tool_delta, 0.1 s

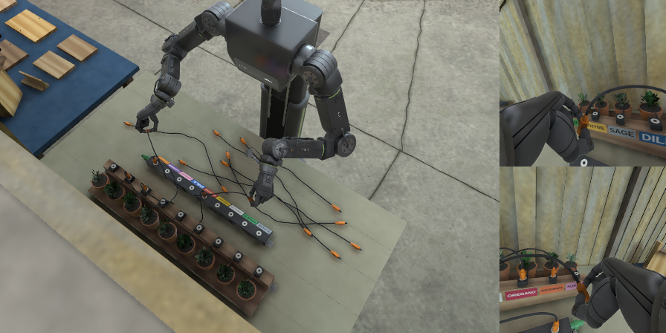R -388 1116 791, -2 85 -53, -95 -18 -25, 3, tips 15 29 90, 15 50 91, 6 38 53, -8 36 47, -18 35 43. L 5 1116 503, -48 82 -33, -15 29 94, 4, tips 14 -27 91, 16 -49 91, 5 -38 53, -9 -36 47, -18 -35 43. Base. Camera 1314, 0 87 50, 100 0 0

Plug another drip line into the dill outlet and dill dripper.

R530489522500508503497t501511495i502490495m500500500r500500500l500500500 L523482521500506494496t502489495i502509495m500501501r500500500l501501500
